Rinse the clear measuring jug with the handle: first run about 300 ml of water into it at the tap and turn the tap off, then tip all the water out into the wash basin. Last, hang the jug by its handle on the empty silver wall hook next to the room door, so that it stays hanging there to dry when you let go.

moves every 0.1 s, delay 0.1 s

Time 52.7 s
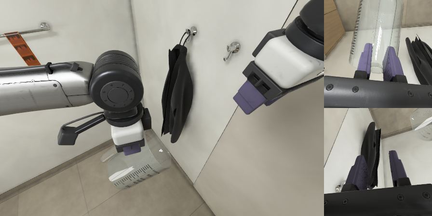C546 R536545295493598521411504454037e614529270 L480578293503600495472506596022e401534268 E494546

R466518494498481496500e476498517 L487510506502506483500
R466518494498480496500e474500518 L487511507502506483500
R466518495498481496500e472502519 L487510507502506483500
R467518495498481496500e471502519 L487510507503506483500
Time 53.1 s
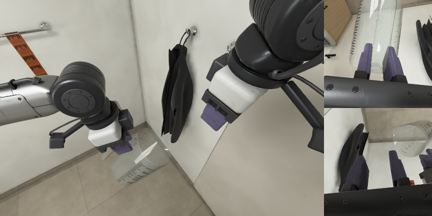C546 R524551293493598517426506433037e606529275 L475582295524597497481508598022e390542265 E494546

R467518494497481496500e470502518 L487509506503506483500
R467518494497481496500 L487510506502506483500
R467518495498481496500 L487509506502505483500
R466518495498481496500 L486509507502505482500
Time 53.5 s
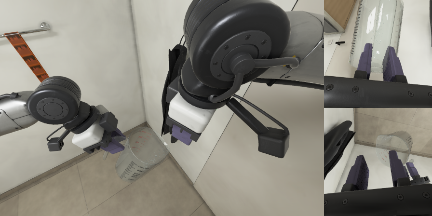C546 R509560291496599511450508414037e590531284 L469587298550587497493507599022e376557258 E494546

R466517494498481496500 L486509506502506482500e480527483
R467518494498481496500 L486509506502506483500e483525484
R466518495498483497500 L487508506503506483500e486524485
R465520496498485497500 L487508506502506483500
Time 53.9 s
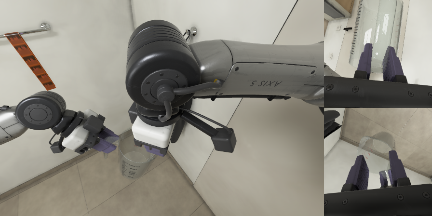C546 R494568288499600507475507403037e575534290 L463591301569572495503504600022e369568251 E494546

R463522496499489498500e462508508 L488507505502505485500
R463524497500494499500e463506506 L490505505502504487500
R467526498 L492504503501502491500
R473526499 L495503502500502494500
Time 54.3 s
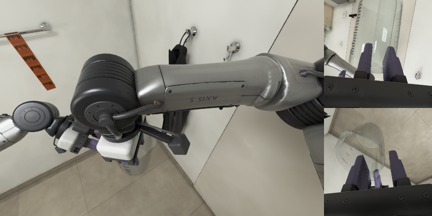C546 R480578287501600506486506401037e560538293 L459593303581558492510501600022e366576247 E494546

R483525500 L498501501500501497500
R492524501
R498523501
R500521501
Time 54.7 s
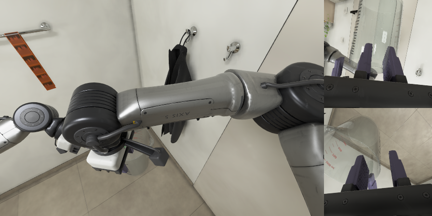C546 R475588287501600506485506401037e555543295 L458593303582556491511500599022e366577247 E494546

R500516501
R500510501 L500500500500500499500
R500504500
hold
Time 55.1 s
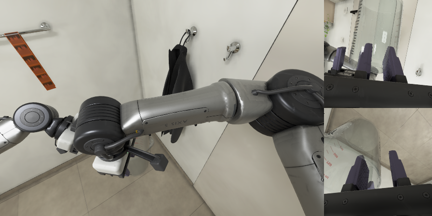C546 R475593287501600506485506401037e555546296 L458594303582556491511500599022e366577247 E494546

hold
R500500500500500500462
hold
hold
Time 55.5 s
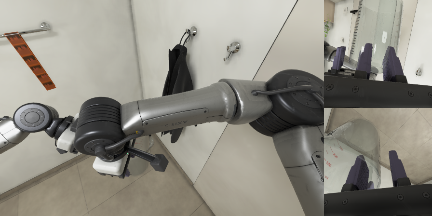C546 R475593287501600506485506401032e556546296 L458594303582556491511500599022e366577247 E494546

hold
hold
hold
hold
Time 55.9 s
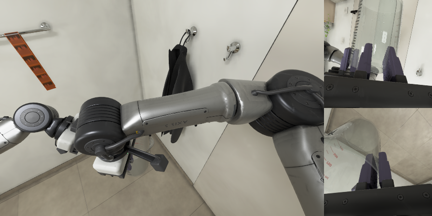C546 R475593287501600506486506401007e556546296 L458594303582556490512500599022e366577247 E494546

R500500500500500500500
hold
hold
L499499500500499500538
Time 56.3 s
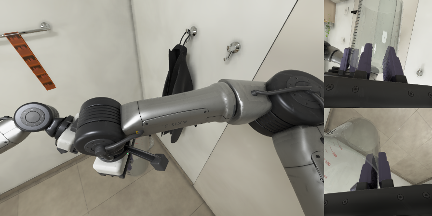C546 R475593287501600506487506401006e555546296 L458594303582556490512500599022e366577247 E494546

hold
hold
L500500501
hold
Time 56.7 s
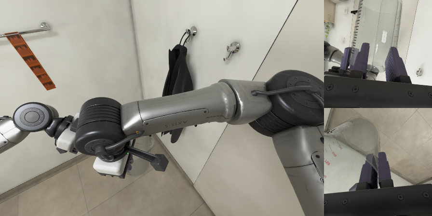C546 R475593287501600506486506401006e556546296 L458593303582556491511500599039e366577247 E494546

hold
hold
hold
hold
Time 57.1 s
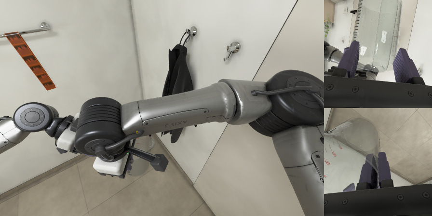C546 R475593287501600506486506401006e556546296 L458593303582556491511500599060e366577247 E494546

hold
L498498500
L494496500
L487492501
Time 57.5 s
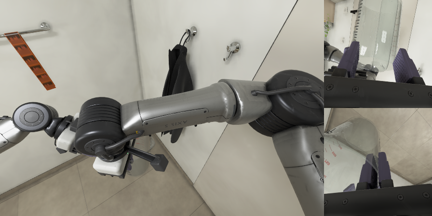C546 R475593287501600506486506401006e556546296 L457593303582556491511500599060e366577247 E494546

L480489501500499500500
L476491500500496499500
L476497497501492498500
R502498502500501500500 L478506494501488498534
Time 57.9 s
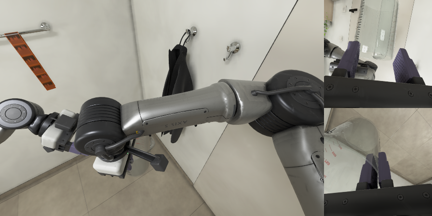C546 R475593287501600506486506401006e556546296 L448590303584555496505500600060e362577240 E494546

R504496505500503500500 L480514491500484497500
R508492510500507500500 L481518490500482496500
R513487515501511500500 L481519489501482496500
R519482522501514500500e519488496 L481518490501483497500
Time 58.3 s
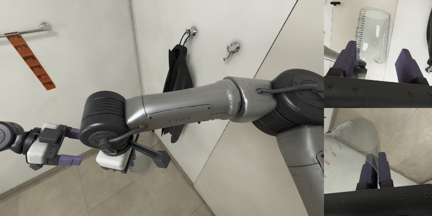C546 R478590291501600506477506403006e559545296 L440596299585551517481499598077e355579224 E494546

R522479526500517500500e522487495 L482517491500484497500
R524477529500519500500 L485514492500487497500
R525477529501520500500 L489510494501490498500
R526477529501519500500 L494506497
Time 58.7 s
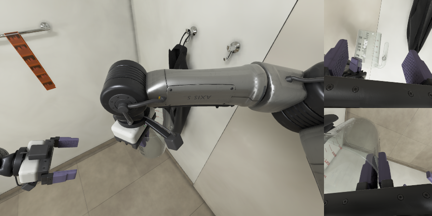C546 R488581302503600505452506412006e568540294 L434602296582547533462500593094e352579212 E494546

R525477529500519500500 L498502499500498500500
R525477529500519499500
R525477529501520499500
R524477529501519500500
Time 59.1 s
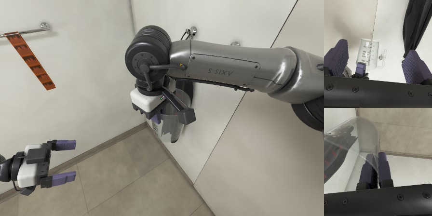C546 R498571314505600504430506429006e575536292 L433602295581547535460500592094e351579211 E494546

R524477529500519500500e509489493
R525477528500520500500
R525477528501520500500
R525477528501519500500
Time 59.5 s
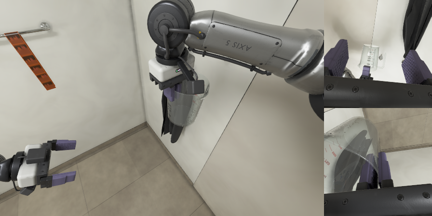C546 R509562326505600503413506452006e578533289 L433602295581547535461500592094e351579211 E494546

R525477529501519500500
R526479529500518499500
R528481529500516499500e497486493
R532485530500512500500e499487493
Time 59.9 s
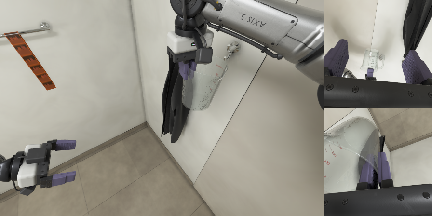C546 R520553338506600501403506476006e577529288 L433602295581547535461500592094e351579211 E494546

R538488531501508500500
R539493529501505499500
R537495525
R529498520
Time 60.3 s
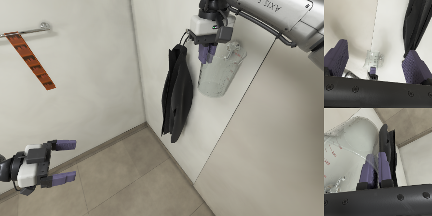C546 R535549350506600501401506484006e579529287 L433602295581547535461500592094e351579211 E494546

R521500514
R511500508
R505500503
hold
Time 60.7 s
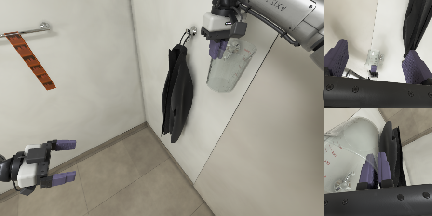C546 R541550354506600501401506484006e579530287 L433602295581547535461500592094e351579211 E494546

R500499500
hold
R502501503
R507505507500498499500
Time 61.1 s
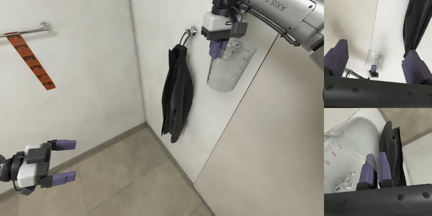C546 R541550354506600502402506484006e579530288 L433602295581547535461500592094e351579211 E494546

R513508511500497498500
R517508513
R518507512501499499500
R518505509502500500500
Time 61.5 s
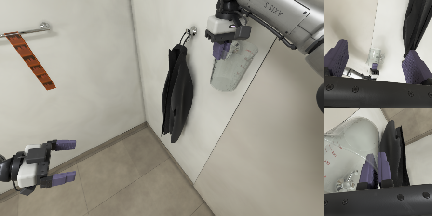C546 R547553359508600502402508481006e579532289 L433602295581547535461500592094e351579211 E494546

R516504507503501500500
R514504506505502501500
R510506504506502501500
R506508502507501503500
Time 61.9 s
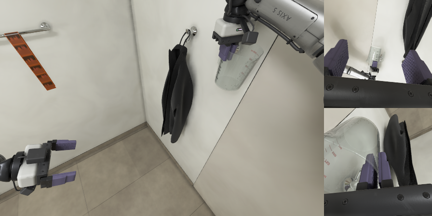C546 R553555362507599508402508484006e585534288 L433602295581547535461500592094e351579211 E494546

R502509501509500504500
R501509500509499505500
R501510499508498505500
R500510499508498505500
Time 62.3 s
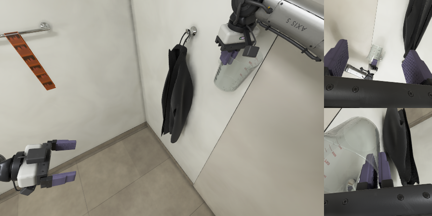C546 R554559362500598521401504484006e595536285 L433602296581547535461500592094e351579211 E494546

R500508499508498504500e520503492
R500506499507498503500
R500504499504499502500
hold
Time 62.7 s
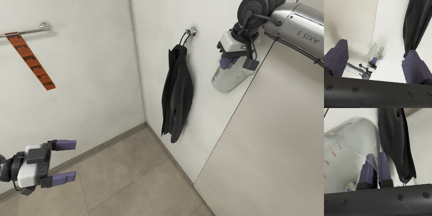C546 R555562362495595531402501483006e602537282 L433603296581547535461500592094e351579211 E494546

hold
R499500500
hold
R500500500500500500500
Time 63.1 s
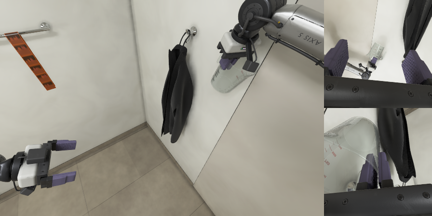C546 R555562362495595531402501483006e603537282 L433603295581547535461500592094e351579211 E494546

hold
hold
hold
hold
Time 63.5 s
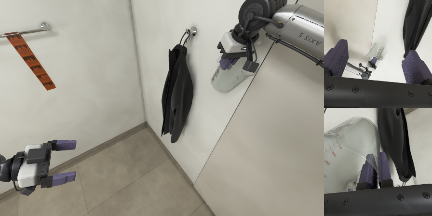C546 R555562362495595532402500483006e603537282 L433603296581547535461500592094e351579211 E494546

hold
hold
hold
R500500500500500500524
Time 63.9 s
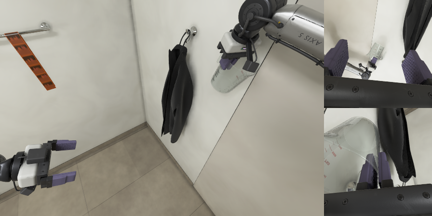C546 R555562362495595532402500483006e603537282 L433603295581547535461500592094e351579211 E494546

hold
hold
hold
hold
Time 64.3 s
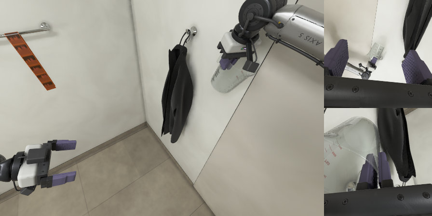C546 R555562362495595532402500483006e603537282 L433603296581547535461500592094e351579211 E494546

hold
hold
hold
hold
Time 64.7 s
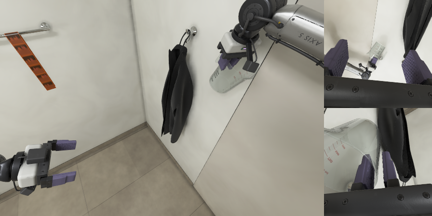C546 R555562362495595532402500483026e603537282 L433603295581547535461500592094e351579211 E494546

hold
R500499500
R500496499
R500492497499499500500
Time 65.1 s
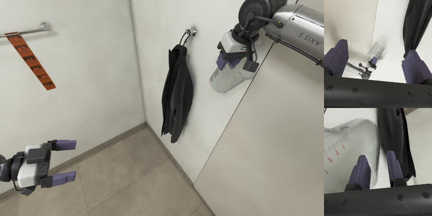C546 R555561362495595532402500483030e603537282 L433603295581547535461500592094e351579211 E494546

R500484494
R499479492
R494478487
R486483483
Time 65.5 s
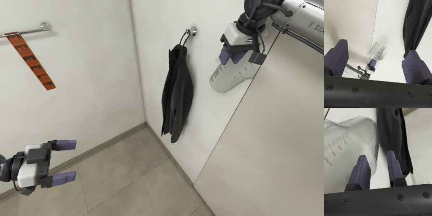C546 R554554358495595531402500482030e602534281 L433603296581547535461500592094e351579211 E494546

R474489477
R465494473
R460497470
R459500469e489488499
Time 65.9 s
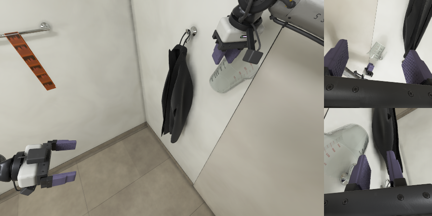C546 R541550347495595531402501482030e600530280 L433603296581547535461500592094e351579211 E494546

R460500470
R464500474
R474500481
R484500488
